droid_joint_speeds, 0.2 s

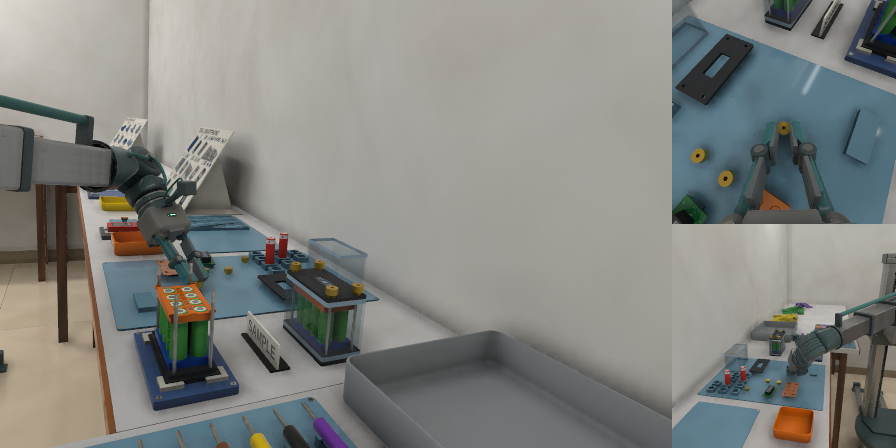R joints 41 83 141 141 -43 -98 -72, 461 -567 827, -62 -35 -70, -49 87 0, 14. Torso joints 586. Base. Camera -307 -379 1086, 84 -50 -19, -50 -86 9

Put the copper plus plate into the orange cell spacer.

[0.00, -0.02, 0.002, 0.002, 0.00, 0.01, 0.02, 0.90, 0.000, 0.000, 0.000, 0.00]
